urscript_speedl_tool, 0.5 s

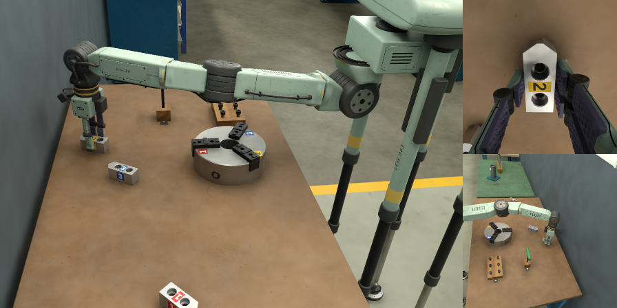R -357 692 1081, 0 100 0, 22 0 97, 32. Base. Camera 1544, 3 55 83, 100 -5 0

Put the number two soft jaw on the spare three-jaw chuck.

speedl(in_tool([-0.005, 0.000, -0.050, 0.00, 0.00, 0.00]), a=5)
rq_move(208)
set_base([0.000, 0.000, 0.000])
